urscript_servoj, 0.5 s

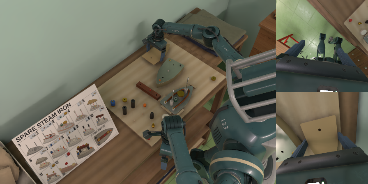R joints 88 54 -107 45 -73 74 -75, 543 -526 39, 5 7 -100, 89 -45 1, 99. L joints -27 132 53 130 -50 80 -115, 300 186 265, 0 0 -100, 0 -100 0, 110. Torso joints 350. Base. Camera 245 739 1361, 18 -58 -79, -95 -31 0
servoj([1.5434, 0.9387, -1.8737, 0.7802, -1.2689, 1.2979, -1.3056]) # right
rq_move(26) # right
servoj([-0.4626, 2.3031, 0.9305, 2.2715, -0.8768, 1.3879, -2.0102]) # left
rq_move(0) # left
set_torso([0.350])
set_base([0.000, 0.000, 0.0000])

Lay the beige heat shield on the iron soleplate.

servoj([1.7833, 1.1258, -1.9255, 1.2655, -1.3686, 1.3952, -0.9967]) # right
rq_move(54) # right
servoj([-0.4618, 2.3026, 0.9311, 2.2700, -0.8755, 1.3898, -2.0115]) # left
set_base([0.000, 0.000, -0.0001])
